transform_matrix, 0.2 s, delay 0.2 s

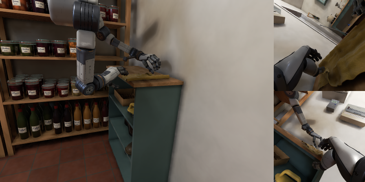R 202 -122 807, 75 44 -50, 44 24 87, 60, tips 15 9 124, 21 84 125, 4 84 125, -13 85 122, -27 87 109. L 441 -60 848, 38 -54 -75, 0 81 -58, 29, tips 15 -25 125, 21 -68 125, 4 -69 125, -13 -69 122, -28 -71 110. Camera -22 -865 982, 39 88 -29, 92 -39 6
right matrix: -0.498 0.441 0.747 0.202 0.867 0.236 0.439 -0.122 0.017 0.866 -0.500 0.807; gripper: 0.060; thumb: 0.015 0.009 0.124; index: 0.021 0.084 0.125; middle: 0.004 0.084 0.125; ring: -0.013 0.085 0.122; little: -0.027 0.087 0.109
left matrix: -0.924 0.004 0.383 0.441 -0.219 0.813 -0.539 -0.060 -0.313 -0.582 -0.751 0.848; gripper: 0.029; thumb: 0.015 -0.025 0.125; index: 0.021 -0.068 0.125; middle: 0.004 -0.069 0.125; ring: -0.013 -0.069 0.122; little: -0.028 -0.071 0.110

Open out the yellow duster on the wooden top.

right gripper: 0.059; thumb: 0.015 0.010 0.124; little: -0.027 0.086 0.109
left matrix: -0.924 0.004 0.382 0.442 -0.219 0.813 -0.540 -0.061 -0.313 -0.583 -0.750 0.853; ring: -0.012 -0.068 0.122
